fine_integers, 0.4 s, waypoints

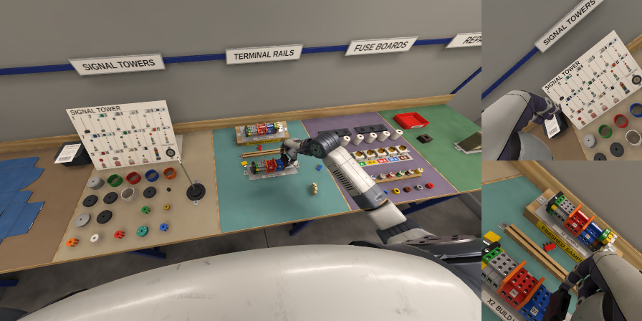R 514 -273 122, -1 8 -100, 98 20 0, 30, tips 15 16 124, 15 76 125, 7 45 63, -10 42 56, -22 41 51. L 378 506 522, 0 0 -100, -100 0 0, 96, tips 15 12 123, 21 -106 124, 4 -106 125, -13 -107 122, -28 -104 102. Base. Head -9 54. Camera 122 -11 702, 58 -9 -81, -15 -99 0
51402,-27267,12222,-19518,-23810,-814,2951,1501,1587,12425,1479,7575,12524,665,4502,6299,-1030,4171,5643,-2177,4140,5116,37802,50559,52189,-22203,22223,-6,9600,1502,1197,12309,2112,-10565,12424,399,-10619,12530,-1256,-10691,12154,-2815,-10436,10223,0,0,0,-1488,9498

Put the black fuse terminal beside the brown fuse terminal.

53965,-30419,7312,-21619,-22018,-745,1417,1595,2857,12236,1599,6401,12343,666,4519,6305,-1022,4366,5546,-2139,4147,5098,37810,50578,52182,-22204,22224,0,9600,1502,1197,12309,2112,-10565,12424,398,-10619,12530,-1256,-10691,12154,-2815,-10436,10223,0,-6,1,-1464,9497
